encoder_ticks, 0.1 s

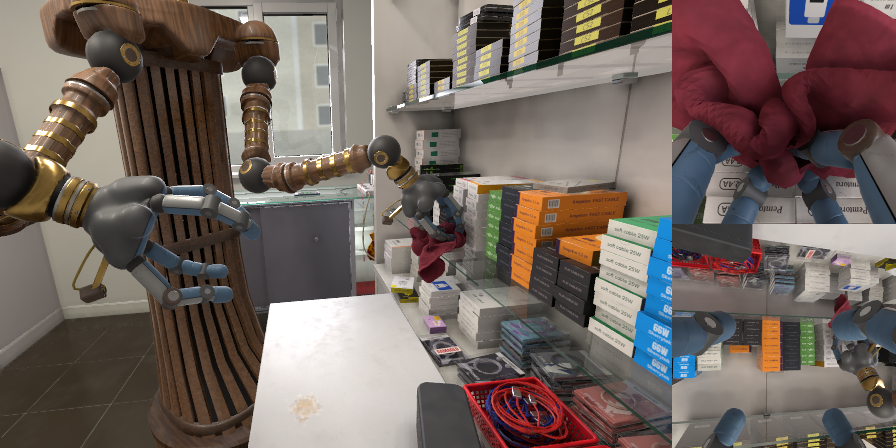R joints 74 41 -63 87 94 -78 -110, 730 -391 1114, 44 76 -47, -44 64 63, 109, tips 0 -65 179, 64 0 179, 0 64 179, -64 0 179. L joints -54 40 64 87 -57 -69 -13, 826 223 1012, 46 45 -76, -88 12 -46, 14, tips 0 16 177, 21 -2 178, 1 -18 180, -18 1 179. Torso joints 517. Camera 1159 -671 1273, -61 75 -24, 78 62 -4
2892,2518,1334,3043,3113,1161,796,109,0,-65,179,64,0,179,0,64,179,-64,0,179,1439,2505,2782,3039,1401,1265,1900,14,0,16,177,21,-2,178,1,-18,180,-18,1,179,517

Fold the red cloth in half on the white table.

2892,2518,1334,3043,3113,1161,796,110,0,-65,179,65,0,179,0,65,179,-65,0,179,1416,2497,2799,3061,1399,1261,1896,1,0,10,174,8,0,173,0,-2,172,-6,0,172,517
